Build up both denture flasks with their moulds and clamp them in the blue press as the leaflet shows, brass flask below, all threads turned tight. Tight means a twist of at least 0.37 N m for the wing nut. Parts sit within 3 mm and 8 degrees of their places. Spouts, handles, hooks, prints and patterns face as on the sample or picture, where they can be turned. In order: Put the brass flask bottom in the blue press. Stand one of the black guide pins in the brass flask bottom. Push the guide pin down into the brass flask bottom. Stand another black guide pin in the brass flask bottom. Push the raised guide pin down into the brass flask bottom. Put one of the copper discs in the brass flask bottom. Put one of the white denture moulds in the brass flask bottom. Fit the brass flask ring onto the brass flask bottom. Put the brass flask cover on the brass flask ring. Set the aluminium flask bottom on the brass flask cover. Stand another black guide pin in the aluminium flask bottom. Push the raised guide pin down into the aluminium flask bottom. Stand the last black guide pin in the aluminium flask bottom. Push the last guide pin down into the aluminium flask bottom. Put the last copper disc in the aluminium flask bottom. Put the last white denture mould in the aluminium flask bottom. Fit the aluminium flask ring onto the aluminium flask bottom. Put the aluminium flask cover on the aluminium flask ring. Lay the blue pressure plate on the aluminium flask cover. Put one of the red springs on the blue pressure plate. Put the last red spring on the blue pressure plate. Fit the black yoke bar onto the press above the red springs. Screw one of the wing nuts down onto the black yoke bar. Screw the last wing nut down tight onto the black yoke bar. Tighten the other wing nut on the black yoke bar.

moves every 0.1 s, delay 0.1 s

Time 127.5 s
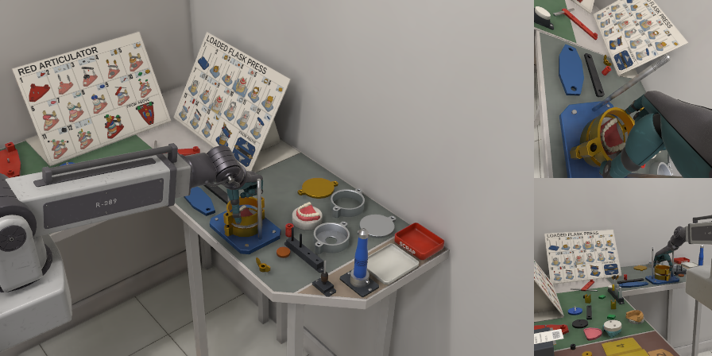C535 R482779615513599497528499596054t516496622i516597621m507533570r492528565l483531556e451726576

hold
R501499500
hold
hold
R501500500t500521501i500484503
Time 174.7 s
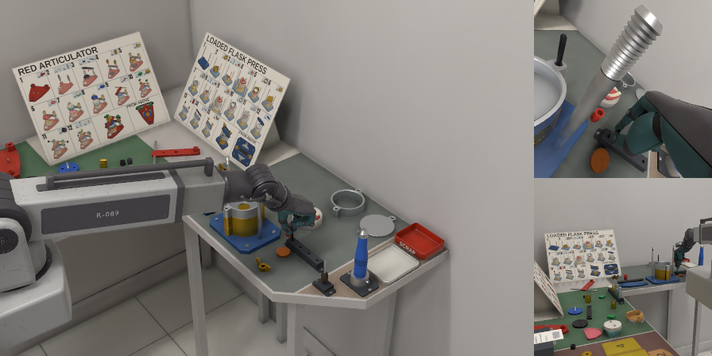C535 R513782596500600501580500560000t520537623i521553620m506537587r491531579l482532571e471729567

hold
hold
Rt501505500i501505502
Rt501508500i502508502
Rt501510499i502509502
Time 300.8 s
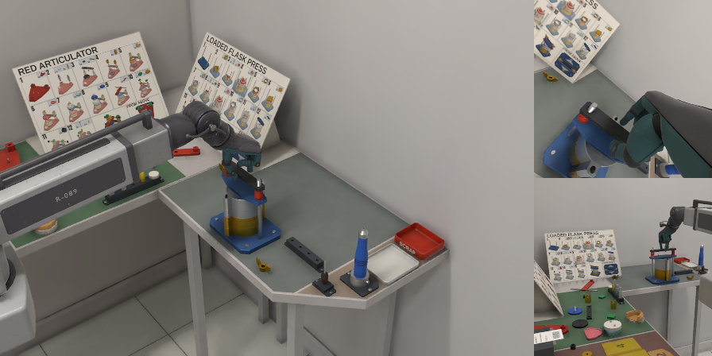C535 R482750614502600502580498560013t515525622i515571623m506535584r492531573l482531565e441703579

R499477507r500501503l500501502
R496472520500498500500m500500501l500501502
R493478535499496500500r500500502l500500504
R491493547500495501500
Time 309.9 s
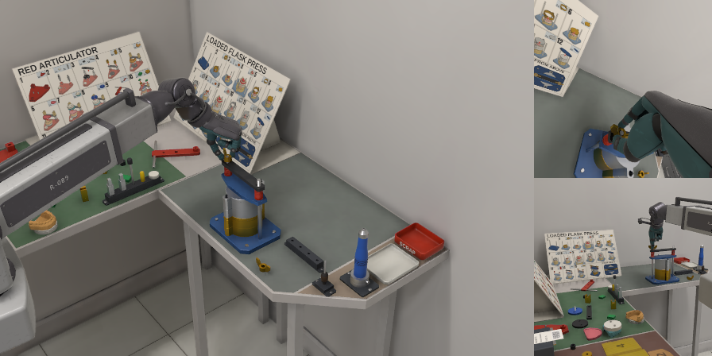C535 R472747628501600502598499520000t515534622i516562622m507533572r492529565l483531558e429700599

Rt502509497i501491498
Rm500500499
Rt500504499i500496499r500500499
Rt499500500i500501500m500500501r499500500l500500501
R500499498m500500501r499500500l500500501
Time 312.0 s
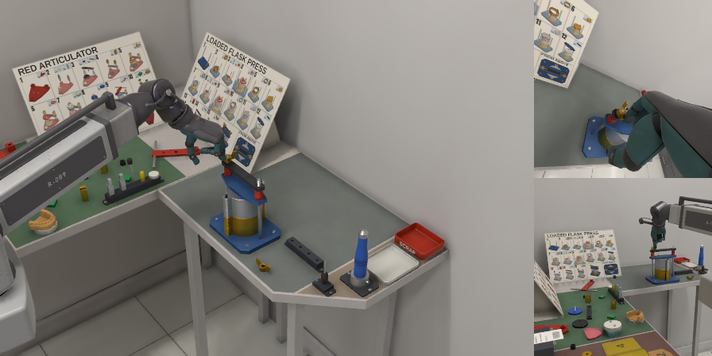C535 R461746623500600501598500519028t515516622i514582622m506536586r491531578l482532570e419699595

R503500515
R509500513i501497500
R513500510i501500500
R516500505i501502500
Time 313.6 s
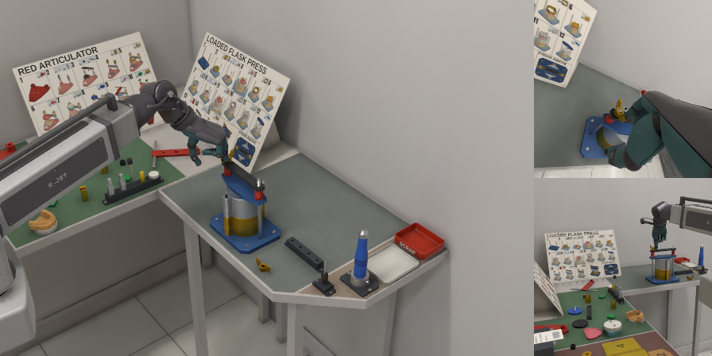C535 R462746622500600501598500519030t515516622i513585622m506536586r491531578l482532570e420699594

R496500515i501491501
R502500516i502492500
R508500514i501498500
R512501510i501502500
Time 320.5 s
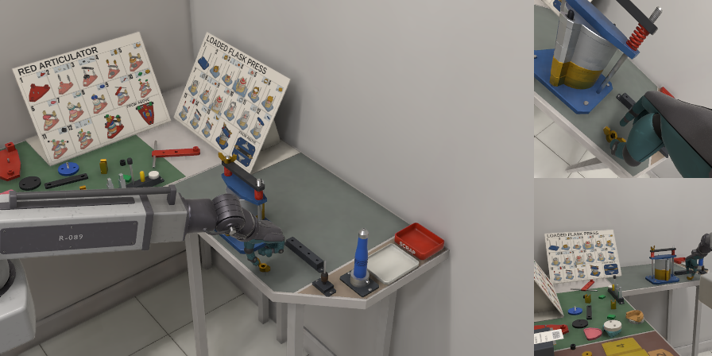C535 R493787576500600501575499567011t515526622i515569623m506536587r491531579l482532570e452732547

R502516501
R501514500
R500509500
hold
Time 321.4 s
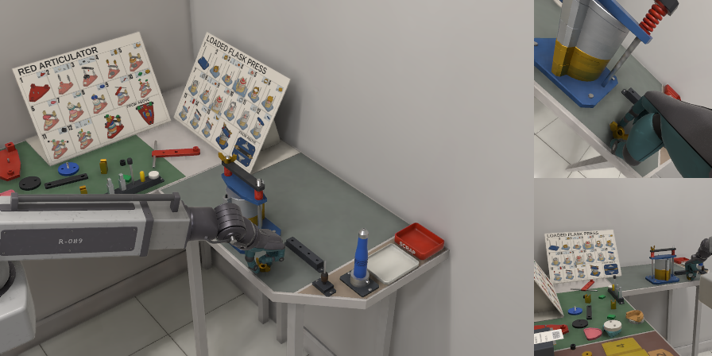C535 R494793576500600501574499567009t515528622i515568623m506536587r491531579l482532570e453738547

Rt500505500i501496500
Rt500502500i500502500
Rt500505498i500497500m500500499r500500498
Rt501510496i501489498m500499496r500499496l501499497
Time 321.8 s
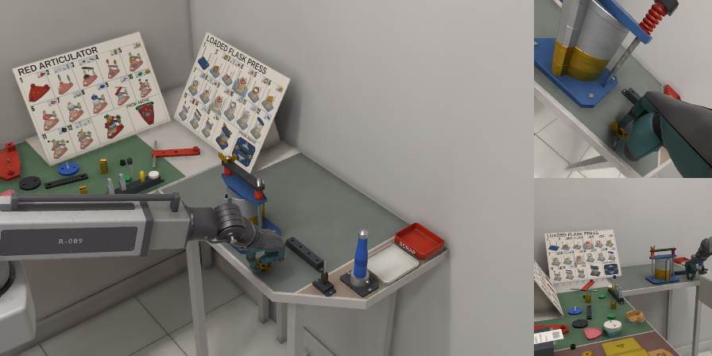C535 R494793576500600501574499567003t515532622i516566623m506536587r491531579l482532570e453737547

Rt501513495i502484496m500498496l502499496
R501495500t501513495m500498496r500499496
R501486500t501513496i502487497m500498496r500499496l502499496
R501474500t501509498i501493499m500498496r500499496l501499496
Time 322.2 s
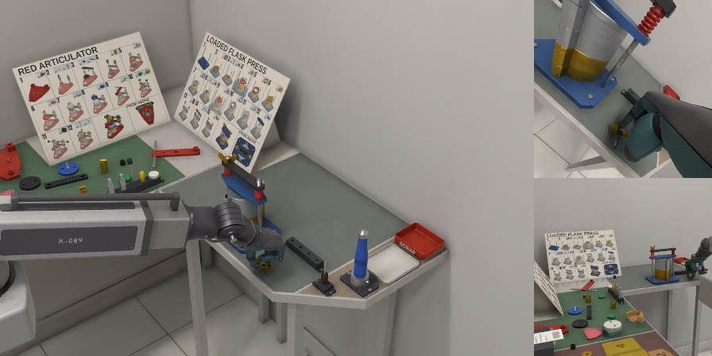C535 R494792576500600500574499567000t515534622i516562622m506534583r492530575l483531566e453737547

R501462501t501507498i501494499m500499496r500499496l501499496
R500453504500499501500m500499496r500499496
R500449507500497501500t501509497i501493498m500499496r500499496l501500498
R500448512500496500500t501511496i501491498m500499496r500499496l500500498
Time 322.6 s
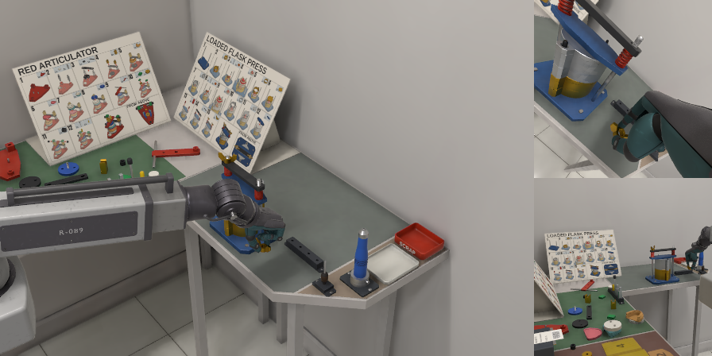C535 R493775577500600500573500568000t515533622i516562622m507532578r492529571l484530562e453725547

R500449516500495500500t501512496i501489497m500499496r500499496
R500451521500494500500t501513495i502487497r500499496l500501498
R499454525500492500500t501514495i502485496m500500497r500500496
R499456529500491500500t502515494l501501498
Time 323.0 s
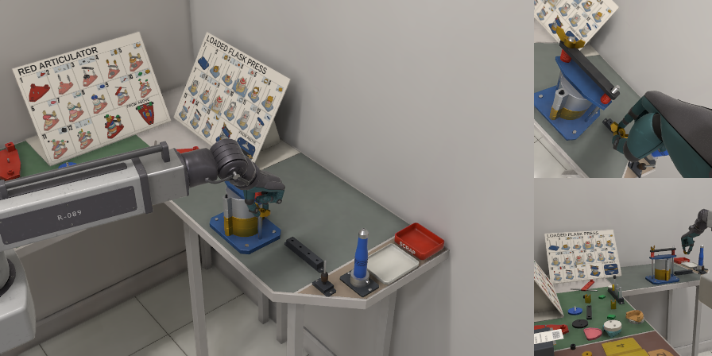C535 R493754584500600500568500574000t515534622i516563622m507531573r492528567l483530559e454707552

R499456531501490501500t502515495m500501498r500500497
R499466530501490501500m500501498r500500497
R499481530501491500500
R499499523500493500500
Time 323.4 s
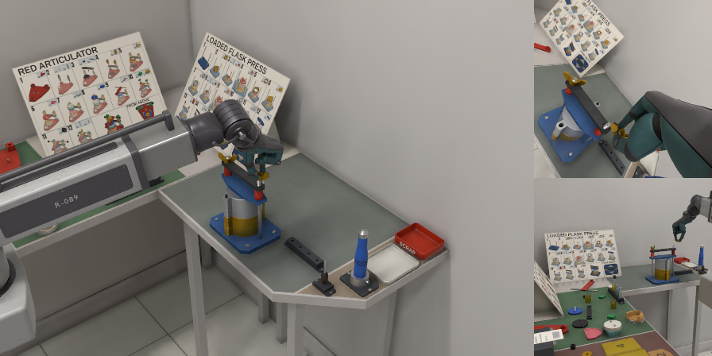C535 R492738597500600500557500582000t515534622i516562622m507532571r492528565l483531557e457693561

R500512511
R501514502t502512496i502488497
R501508499t501508497i501493498
Rt501506498i501494499m500500501r499501499l500500502
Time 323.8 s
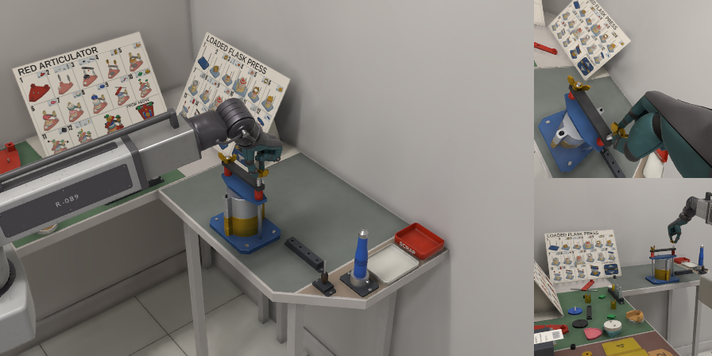C535 R492741601500600500553500585000t515534622i516562622m507533570r492528564l483531556e459694565

Rm500500502r499501500
Rl500500503
R500501500501501499500m500500502r500501500
R499502500501503498500
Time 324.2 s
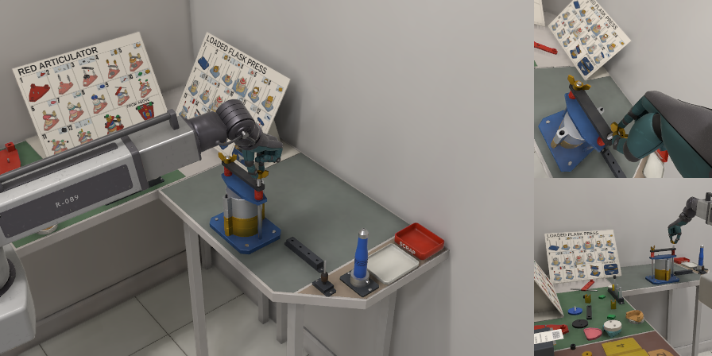C535 R492742601500600500553500585000t515533622i516563622m507533572r492529566l483531558e459695565

R498503501501503498500
R499505501
R501506500
R501506500
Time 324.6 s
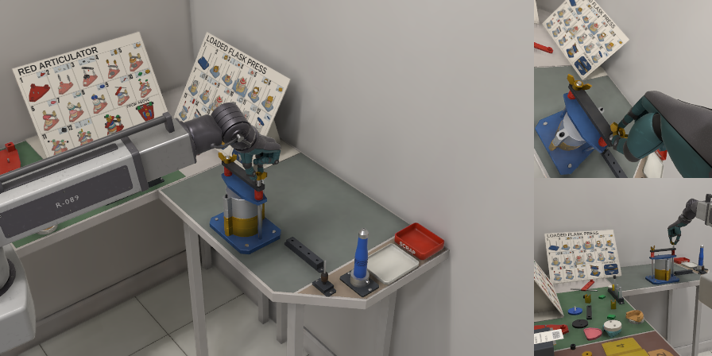C535 R491743602502600502556498583000t515533622i516563622m507533573r492530566l483531559e456697565

R501506500
R500506500
R501506499
R501506500
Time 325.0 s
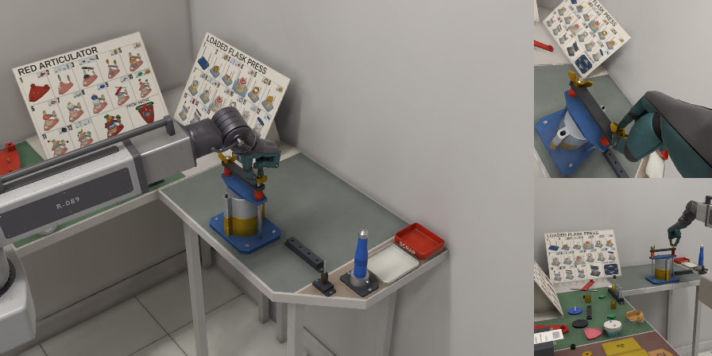C535 R491746602502600501556498583000t515533622i516563622m507533573r492530566l483531559e456699565

R501505500
hold
R501500500t501508498m500500501r500500499l501500502
Rt502510497i501492498m500500499r500500498l501500501
Rr500500497l501500500
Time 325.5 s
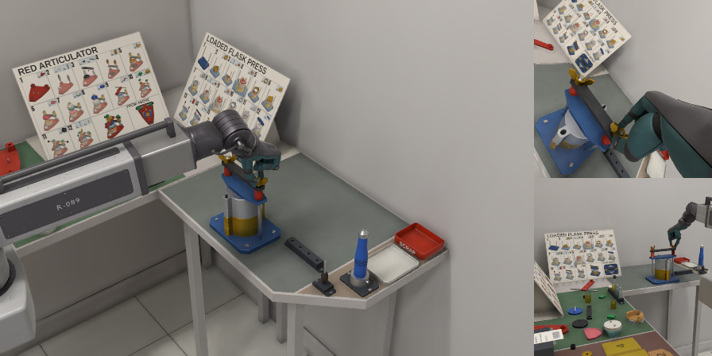C535 R491747602502600501556498583000t515533622i516562622m507533573r492530566l483531559e456700565

Rm500500498l501500499
Rt501509497m500500498
hold
Rt501508497m500500498
R500500500500514500500t501507498i501494499m500500501
R501500500501535501500r499500499l501500502
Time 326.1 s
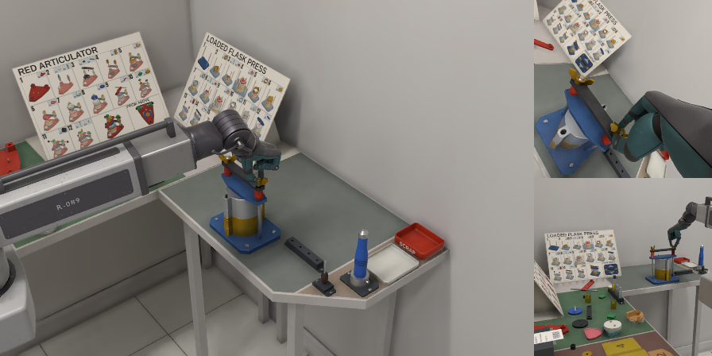C535 R491747602502600501556498583000t516534622i516563622m507533571r492529565l483531557e456700565

R501500501501549501500m500500502r499500500
R501500501501553500500t502507498i500491498
R502500500501541499500t503509497i501489498m500500499r500500498l500500501
R502500500500520499500t503510496i501488497l501500500
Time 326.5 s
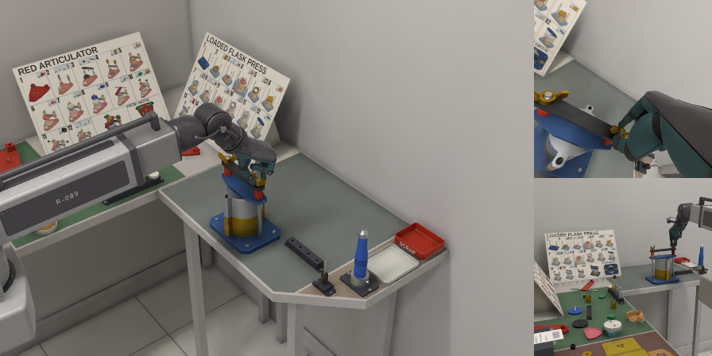C535 R491747602501600502593498537000t514534622i516563622m507533572r492529566l483531558e446700574

R501500499t503512496i502487497m500500498
Rl501500499
hold
Rt501506498i500494499r500500499
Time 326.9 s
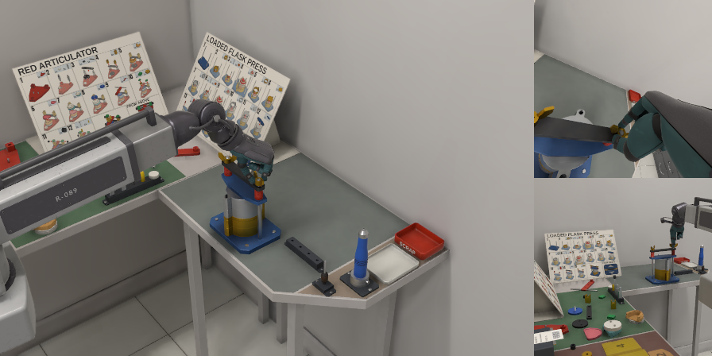C535 R491747602502600502598498520000t515535622i516562622m507533571r492529565l483530557e444700578

Rt499500500i499500500m500500501r500500501l500500501
R501499498t500499500i500501500
R500498497499501501500t500499500i500501500
R499497496t500499500
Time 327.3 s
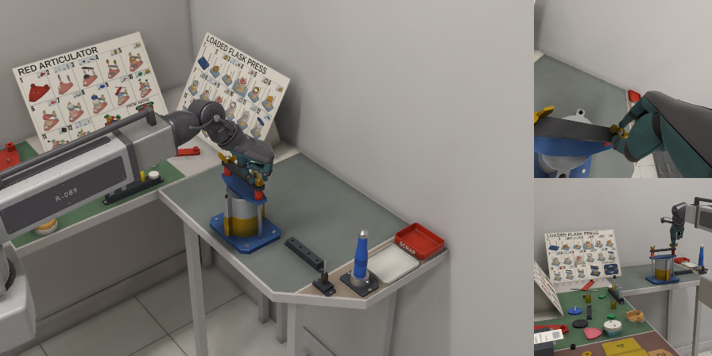C535 R491747602502600501598498520001t515533622i516564623m507533571r493529565l483530558e444700578

R498497496499500502500t500498500i500501500
R497498495t500494500i500504500m500500502r500500501l500500502
R497500495t500491500i499507500m500502505r499500505l500499505
R497500493t500489500i499511500m500502509r499499506l500501508
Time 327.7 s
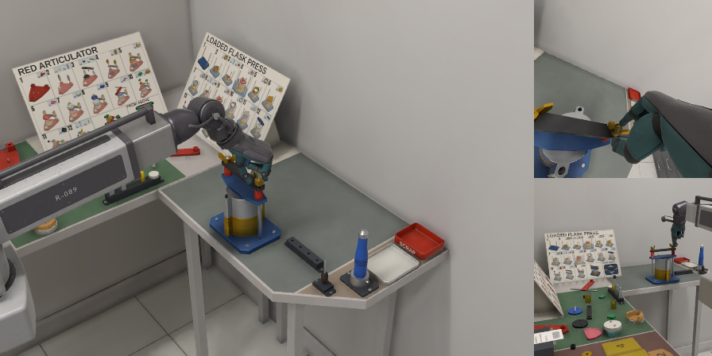C535 R490746600500600500598500519007t515529622i516570623m507533573r493529566l482530559e444699577

R496500491t500488500i500513499m500502507r499502508l500501506
R495500490t500492500i500508500m500500508r500502506
R493501491i500501500m499501506r500502505l500501502
R490500493m499501505l500501505
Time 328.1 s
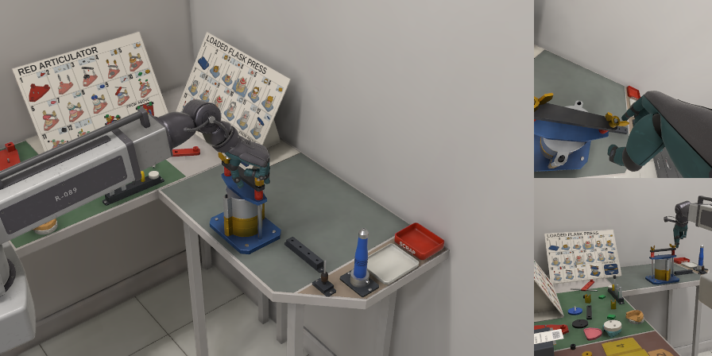C535 R488746596500600500598500519026t515517622i515582623m507535583r492531575l482531565e442699574

R487500495500499500500i500497500l500501505
R486500498500498500500i500496500m500501502
R486500502i500494500
R488499507500499500500
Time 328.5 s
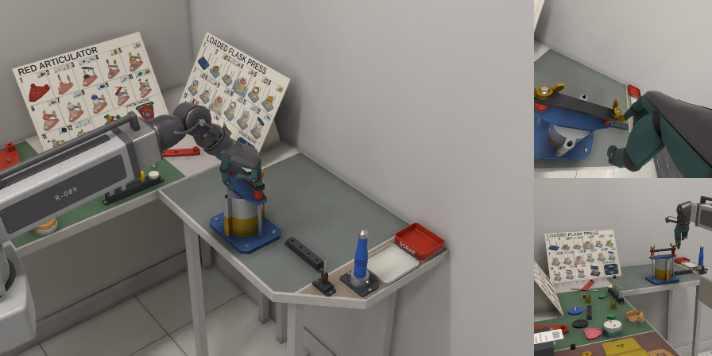C535 R483746595501600500598499521028t515516622i515583623m506536586r492531578l482532570e437699571

R491500512500498500500i500493500
R496500515
R502500515i501495500
R508500513500498501500
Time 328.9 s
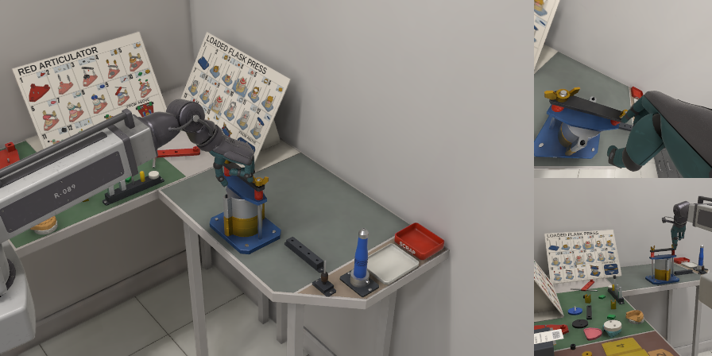C535 R479746600501600500597499523026t515516622i514577623m506536587r492531578l482532570e433699574

R512501510
R515501506500498500500i501502501
R516501501i501504501
R515501495501498500500i500506500
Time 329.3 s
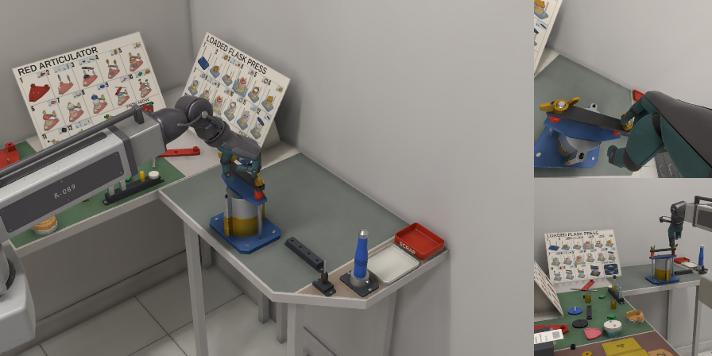C535 R484746603500600500597500525023t515516622i516572623m506536587r492531578l482532570e438699578

R514501490i500509500
R511501485500499500500i499511500
R506502482499499500500i498510499
R500502482i498508499
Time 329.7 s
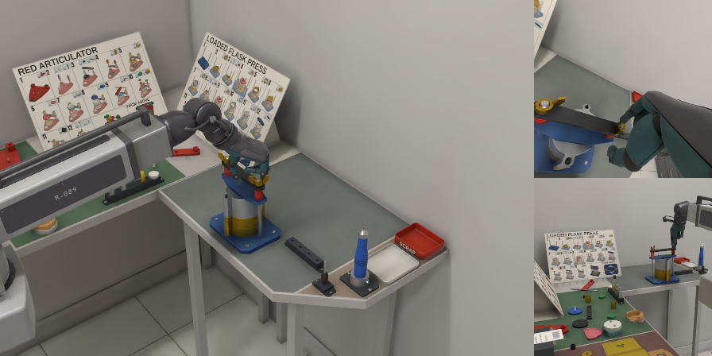C535 R488746600500600501596499527026t515516622i517579623m506536587r492531578l482532570e442699575

R494501484500499500500i497504499
R489500488500499500500i498500499
R487500493500499500500i498496500
R486500500500499500500i499494500
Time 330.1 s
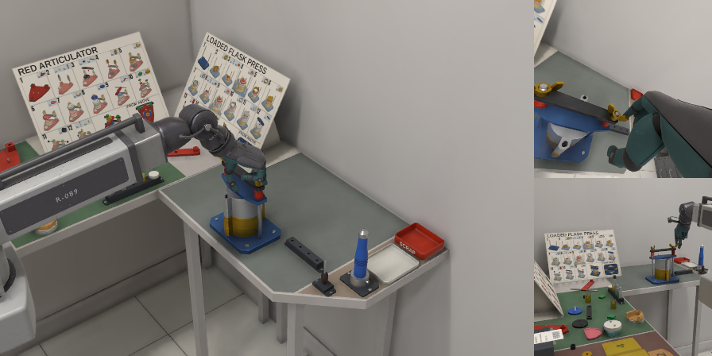C535 R485746594501600501596499529031t515516622i515587622m506536587r492531578l482532570e440699569

R487500505500498500500i499492501
R490500509i500491501
R493500513500498501500i501490501
R498500516i502490500
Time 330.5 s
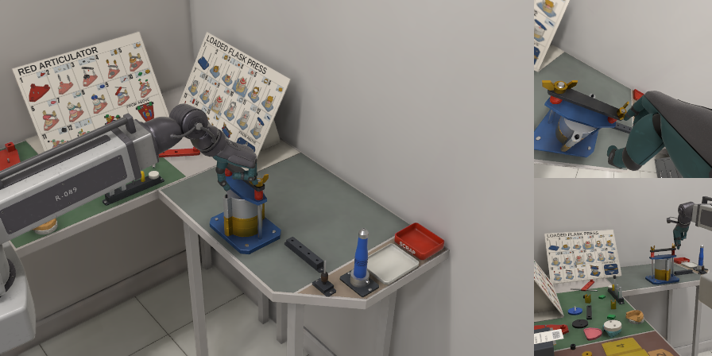C535 R480746596501600501595499531029t515516622i513583623m506536587r492531578l482532570e435699570

R504501515500498500500
R510501513
R514501509500498500500i501502500
R516500503i501504501
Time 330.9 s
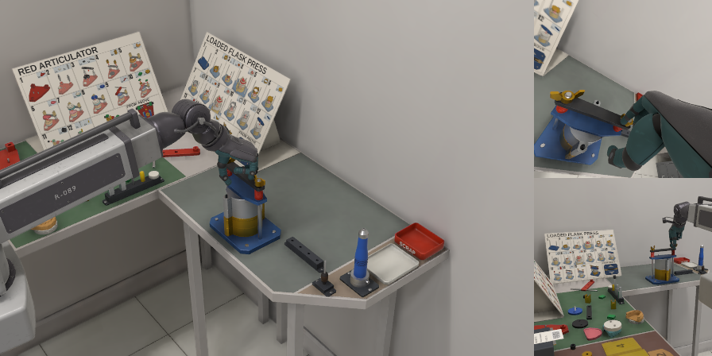C535 R482746602501600500594499533023t515516622i515573622m506536587r492531578l482532570e436699574

R516500498500498500500i501506501
R515501492i500508501
R513501487500499500500i499510500
R508502484500499500500i498512500
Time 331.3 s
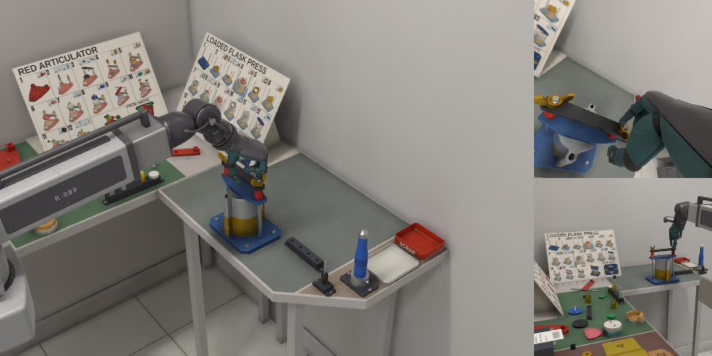C535 R487746601501600501594499535023t515516622i517573623m506536587r492531578l482532570e442699574

R503502482i498509499
R497502483500499501500i497507499
R492501486
R488501491499498500500i498498499
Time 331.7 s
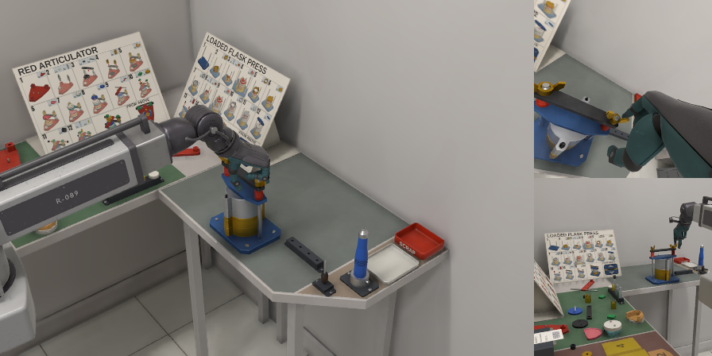C535 R487746595500600501593499537030t515516622i515586623m506536587r492531578l482532570e442699569

R486500496i499496500
R486500502500499500500i500493500
R488500507500499500500i500492500
R492500512500498500500i501490500
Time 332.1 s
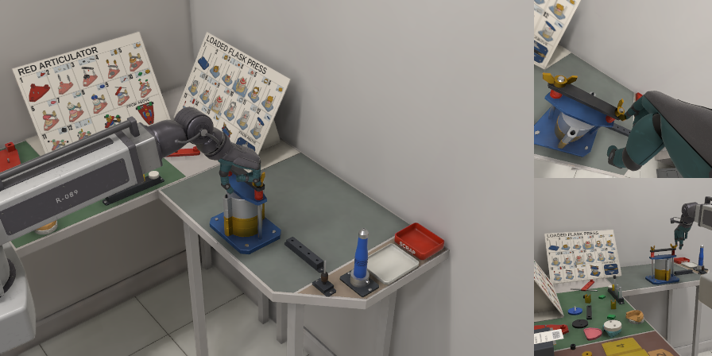C535 R482747594501600500592499539030t515516622i514586622m506536587r492531578l482532570e437699566

R496500515i501491501
R501501515500498501500i502492501
R507501514i502494501
R512500511500498500500
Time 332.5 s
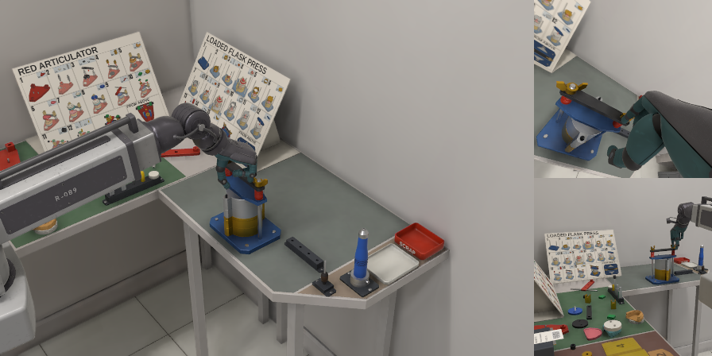C535 R480747599500600500591500541024t515516622i514575623m506536587r492531578l482532570e436699570

R515500506i501501500
R516501501501498500500i500505500
R516501495i500508500
R514501492500499500500i499512500
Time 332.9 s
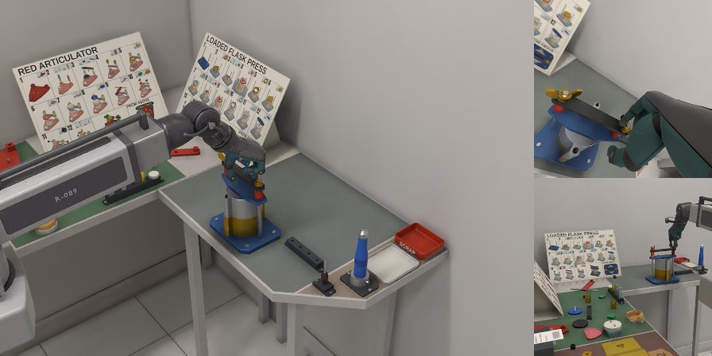C535 R485747602500600501590500544021t515516622i517568623m506536587r492531578l482532570e441699573

R512501490499499500500i497515500
R509501490i497518500
R507501491i496519500
Ri495518499
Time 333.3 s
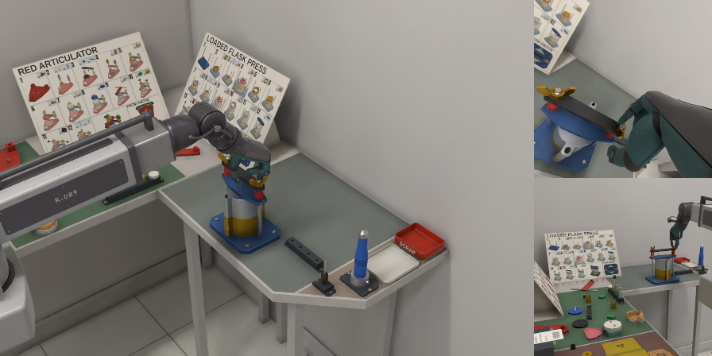C535 R488746600500600501589500546023t515516622i519571623m506536587r492531578l482532570e445699571

Ri494519499
Ri493519498
R503502499i492520498
R499502505i491520497
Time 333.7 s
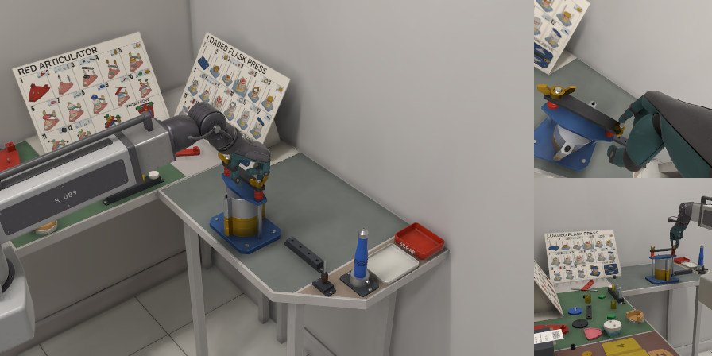C535 R487746600500600501589500546024t515516622i519574623m506536587r492531578l482532570e445699570

R498498507500501500500i492521497
R499494505i492519497
R499488502
R499483500i499496501
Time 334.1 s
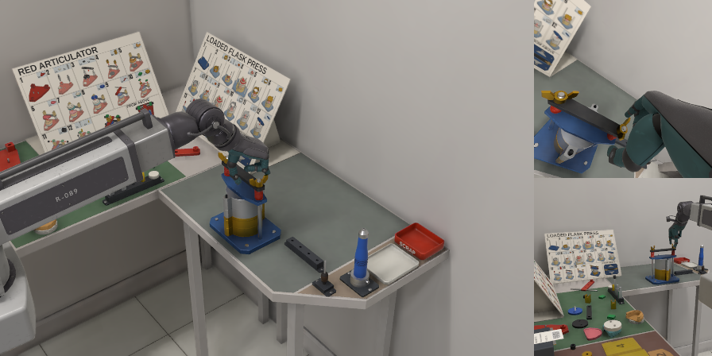C535 R487745602500600501589500545034t515516622i512594621m506536587r492531578l482532570e443698572

R498485493i502487502
R496492482i503485502
R495500477
R495506479
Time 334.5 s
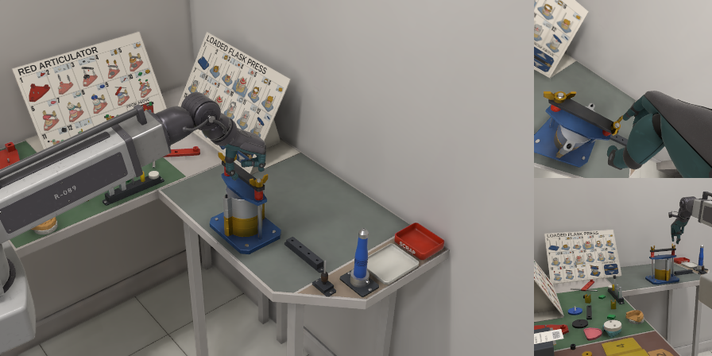C535 R485740597500600501589500545028t515516622i514582623m506536587r492531578l482532570e442694569

R496508486
hold
R501501499
hold
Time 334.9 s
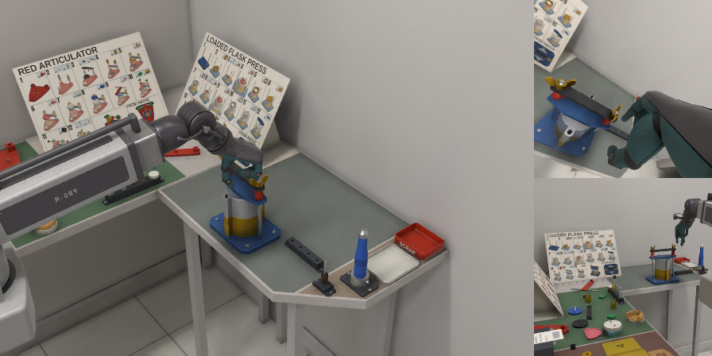C535 R483742593500600501589500545027t515516622i515580623m506536587r492531578l482532570e439696564

hold
hold
R500506500
R499512501
R499513501
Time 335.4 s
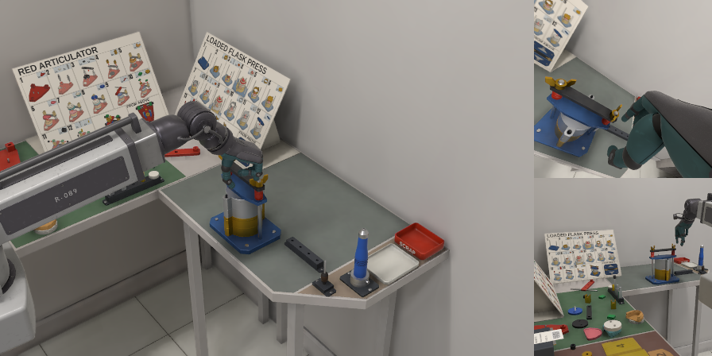C535 R483743593500600501589500545027t515516622i515580623m506536587r492531578l482532570e439696564

R499510501
R498506501
R497503502
hold
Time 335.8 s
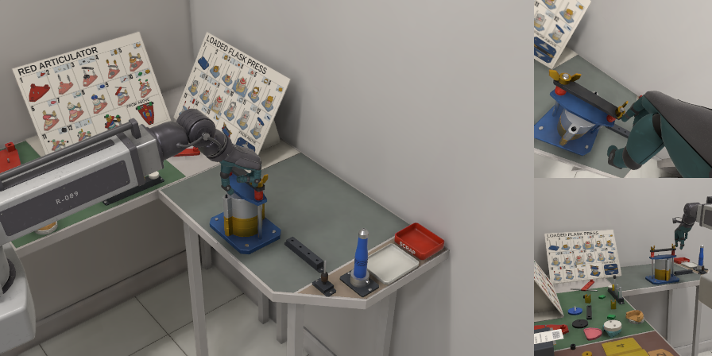C535 R482747593500600501589500545027t515516622i515580623m506536587r492531578l482532570e438700564

hold
hold
R498500503500508500500i500499500
R496500507500516500500
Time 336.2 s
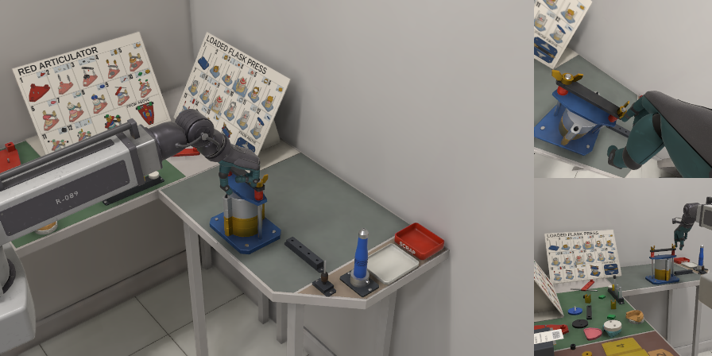C535 R482747594500600501589500545027t515516622i515580623m506536587r492531578l482532570e438700565

R495500510500519500500
R496500511500520500500
R496500512500519500500i502498501
R497500514500519500500i502497501
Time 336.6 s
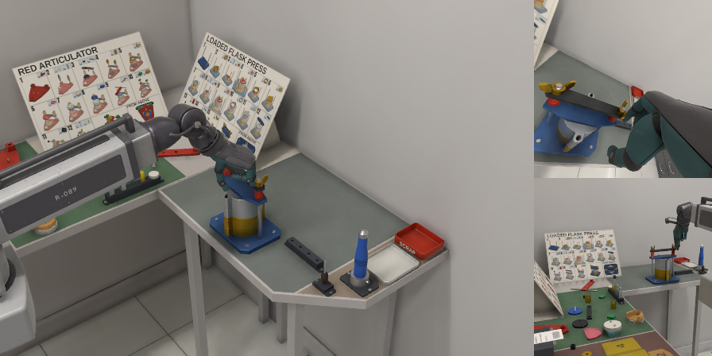C535 R480747596500600501598500521027t515516622i513581622m506536587r492531578l482532570e434700572

R499500514500519500500i503496501
R500501515500518500500i503495501
R500501515500518500500i503495500
R501500515500518500500i504495500
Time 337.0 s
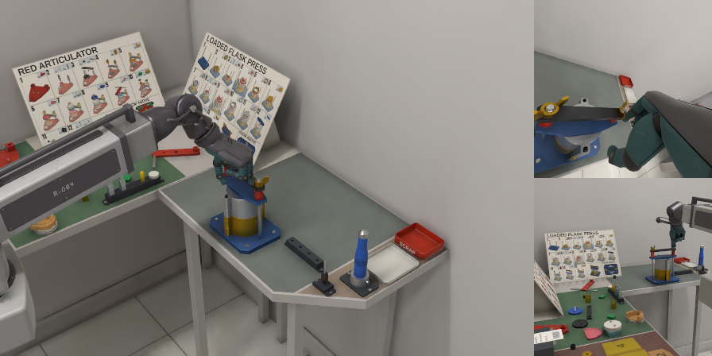C535 R479747600500600501600500492027t515516622i513581623m506536587r492531578l482532570e432700583

R503500516500518501500
R505500516500518501500i504494500
R506500516500517500500
R508500516500517500500
